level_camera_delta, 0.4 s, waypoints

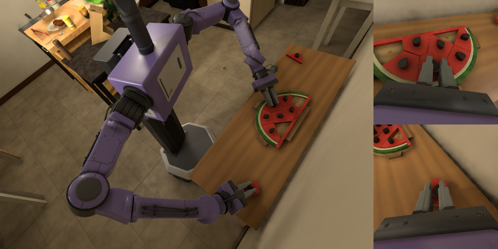R 80 735 139, 72 57 39, 47 0 -88, 17. L 244 731 505, 30 55 -78, -93 0 -36, 17. Base. Camera 773, -18 84 51, 98 21 0

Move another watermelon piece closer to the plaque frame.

R514478511500543500483 L502514500501500501483 B500500500
